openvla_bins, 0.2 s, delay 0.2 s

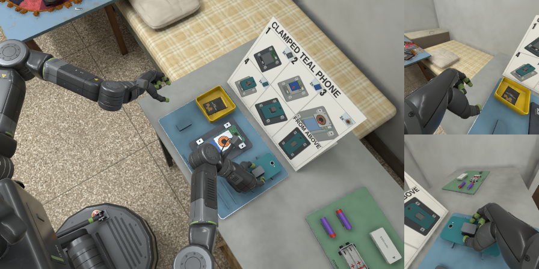R 182 126 1001, 56 -7 82, 55 78 -30, 22, tips 15 21 124, 15 73 125, 6 43 74, -10 40 66, -21 39 60. L -122 -151 1042, 63 31 71, -5 93 -37, 33, tips 15 -14 124, 15 -80 125, 6 -44 74, -10 -40 66, -21 -39 60. Base. Camera 1013, 1 -37 -93

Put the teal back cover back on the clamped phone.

128 128 128 128 128 128 40 128 131 128 128 126 128 128 128 128 128 128 128 128 128 128 128 128 128 128 128 128 88 128 128 128 128 128 128 128 128 128 128 128 128 128 128 128 128 128 128
